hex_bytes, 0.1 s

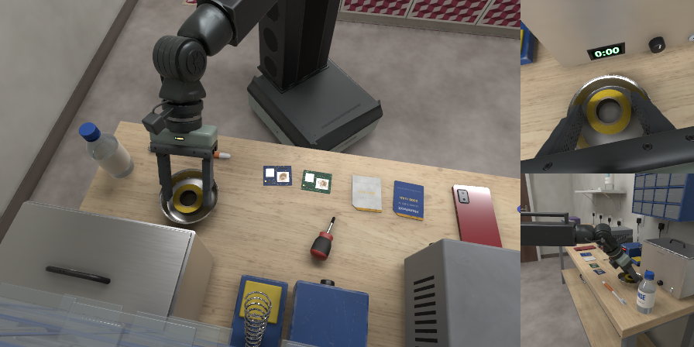R -159 573 238, -8 80 -59, -99 0 14, 69. Camera 1515, -2 89 45, 100 3 0

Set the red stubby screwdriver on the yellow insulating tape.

84276B7B27CE892824676
